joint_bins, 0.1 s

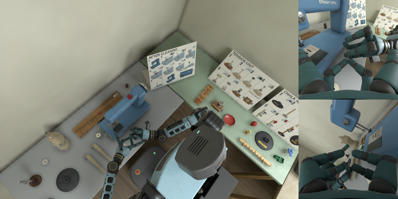R joints 4 35 -71 99 66 38 108, 374 16 131, 77 63 6, 32 -31 -89, 13, tips 19 -15 109, 19 15 109, -19 15 109, -19 -14 110. L joints 6 56 -56 114 124 -16 7, 347 36 131, 30 -90 -33, -91 -37 19, 112, tips 19 92 115, 19 -96 112, -19 -8 131, -19 7 131. Torso joints 811. Base. Camera 209 195 1290, 18 -35 -92, -73 -68 12

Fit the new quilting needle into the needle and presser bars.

124 132 133 135 136 123 121 30 128 128 128 128 128 128 128 128 128 128 128 128 128 128 128 128 128 128 128 255 128 128 128 128 128 128 128 128 128 128 128 128 128 128 128 128
